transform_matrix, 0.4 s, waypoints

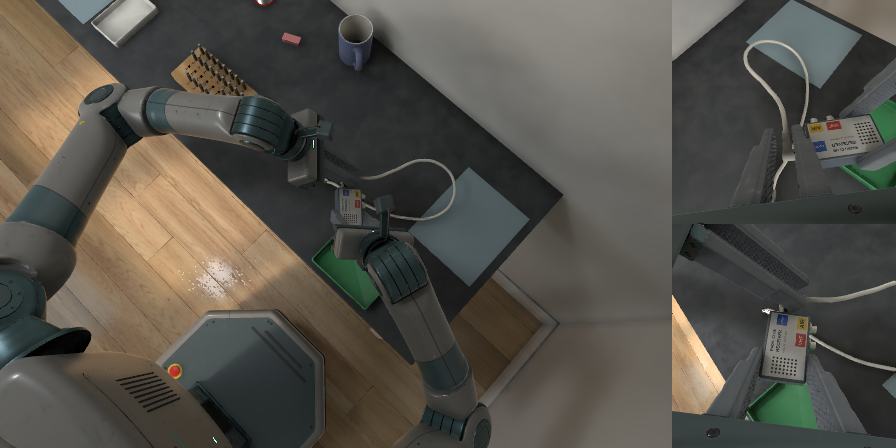R 544 45 132, 20 53 -82, 67 -69 -28, 49. L 609 104 138, 37 -45 -81, -71 -70 6, 19. Camera 371 -88 1015, 16 16 -97, 69 -72 0
right matrix: 0.716 0.668 0.202 0.544 0.493 -0.689 0.531 0.045 0.494 -0.280 -0.823 0.132; gripper: 0.049
left matrix: 0.598 -0.710 0.372 0.609 -0.555 -0.702 -0.447 0.104 0.579 0.061 -0.813 0.138; gripper: 0.019

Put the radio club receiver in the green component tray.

right matrix: 0.635 0.747 0.196 0.536 0.567 -0.623 0.539 0.033 0.525 -0.231 -0.819 0.129; gripper: 0.038
left matrix: 0.598 -0.710 0.371 0.613 -0.555 -0.701 -0.447 0.133 0.578 0.062 -0.814 0.213; gripper: 0.038
